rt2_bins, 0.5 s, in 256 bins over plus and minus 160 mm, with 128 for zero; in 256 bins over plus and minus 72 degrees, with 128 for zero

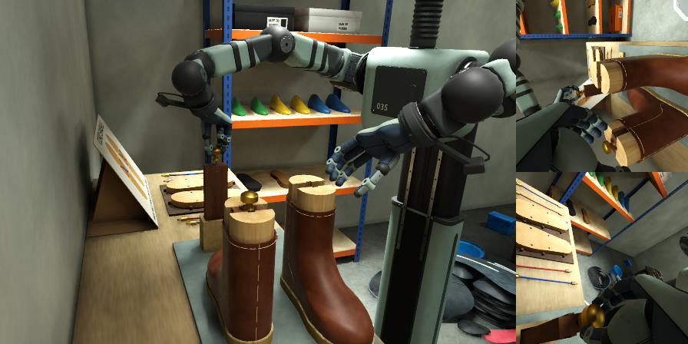R 541 -189 1073, -1 1 -100, -92 -39 1, 22, tips 13 22 104, 20 58 105, 5 57 105, -9 36 47. L 545 231 1123, 65 -18 -74, 33 94 6, 51, tips 13 -8 104, 18 -71 105, 3 -71 106, -10 -72 102. Base. Camera 987 601 1325, -56 -77 -32, -82 58 3

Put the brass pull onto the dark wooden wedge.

0 128 127 123 128 128 128 231 128 128 128 128 128 128 128 128 128 128 128 128 128 128 128 128 128 128 94 128 128 128 128 128 128 128 128 128 128 128 128 128 128 128
